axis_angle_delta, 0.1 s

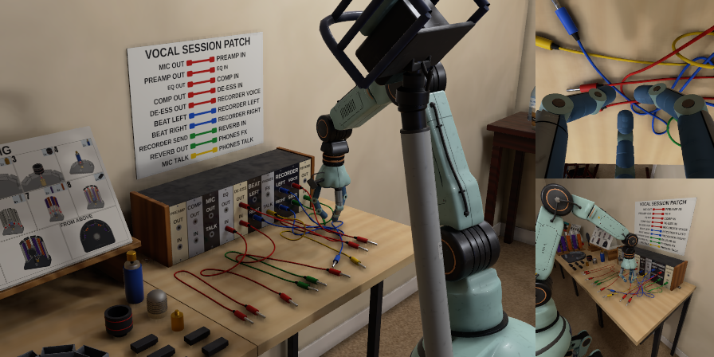R 409 -116 93, -1 0 -100, 87 -50 -1, 23, tips 0 -19 146, 17 10 146, -16 10 146. Base. Camera -597 1187 782, 65 -68 -33, -72 -69 0

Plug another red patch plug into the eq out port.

position: -1.9 -1.3 -2.3; rotation: -0.02 -0.02 -1.00 22.5; gripper: 2.3; thumb: 0.0 0.0 0.0; index: 0.0 -0.1 0.0; middle: 0.0 0.0 0.0
